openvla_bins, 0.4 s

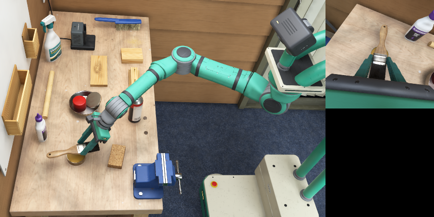R -349 167 1567, -61 63 49, -34 -76 55, 50. Camera 2319, 13 -62 -77

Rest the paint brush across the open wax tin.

130 139 143 128 128 128 80
